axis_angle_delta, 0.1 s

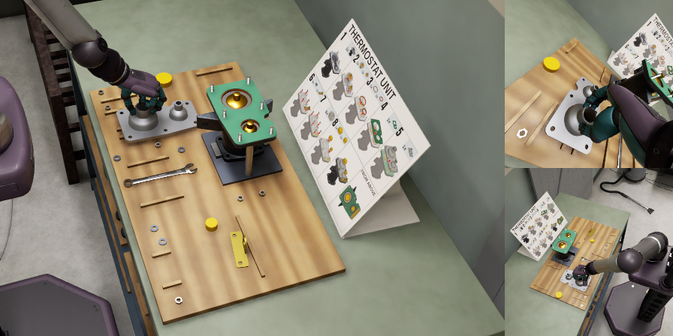R 422 209 872, -4 -3 -100, 100 0 -4, 29, tips 16 24 124, 25 68 125, 7 68 125, -10 42 57, -22 40 52. Base. Camera 175 -1045 2104, 26 61 -75, 94 -35 5

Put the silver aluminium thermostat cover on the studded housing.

position: 0.0 0.0 0.0; rotation: -0.07 -0.10 0.99 0.1; gripper: 1.4; thumb: 0.3 3.8 -1.5; index: -0.3 -1.9 -0.6; middle: -0.1 -1.8 -0.7; ring: 0.0 0.1 -0.1; little: 0.0 0.1 -0.1
base: 0.0 0.0 0.0
